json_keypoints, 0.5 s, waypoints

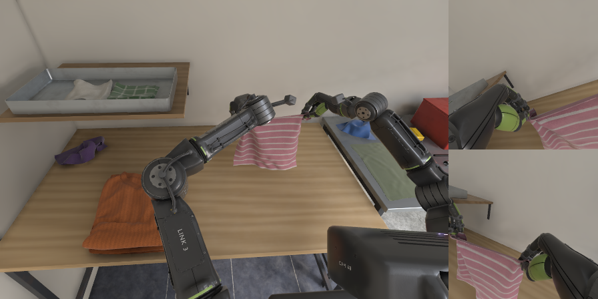R 666 -108 321, 28 46 -84, 93 8 36, 0, tips 9 48 121, 18 54 126, 3 57 127, -13 48 122, -27 50 109. L 660 100 323, 42 -8 -91, -88 -27 -38, 0, tips 18 -47 122, 22 -59 127, 4 -52 124, -13 -48 122, -28 -50 109. Base. Camera -46 230 777, 76 -6 -65, -6 -100 1
{"right": {"points": [632.0, -163.7, 421.3, 656.5, -108.8, 316.9, 675.1, -107.1, 324.1], "thumb": [9.2, 48.5, 120.6], "index": [17.8, 53.9, 125.6], "middle": [3.1, 56.6, 126.6], "ring": [-12.6, 47.9, 121.5], "little": [-27.1, 50.4, 109.1]}, "left": {"points": [610.0, 109.7, 431.2, 651.2, 97.5, 318.8, 668.9, 102.9, 326.4], "thumb": [17.9, -46.7, 121.7], "index": [22.3, -58.9, 126.7], "middle": [4.3, -51.6, 124.3], "ring": [-12.6, -48.3, 121.8], "little": [-27.9, -50.1, 108.8]}, "base": [0.0, 0.0, 0.000]}

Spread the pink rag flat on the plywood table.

{"right": {"points": [648.7, -164.4, 417.8, 677.8, -109.6, 314.6, 696.1, -108.0, 322.5], "thumb": [18.3, 68.4, 110.3], "index": [19.4, 36.7, 118.2], "middle": [4.6, 45.4, 121.0]}, "left": {"points": [627.0, 107.3, 427.1, 673.9, 98.1, 316.6, 690.3, 106.1, 324.7], "thumb": [18.6, -68.5, 109.8], "index": [19.7, -37.2, 117.7], "middle": [4.7, -45.6, 121.0], "ring": [-12.6, -48.2, 121.8]}, "base": [0.1, 0.0, 0.000]}
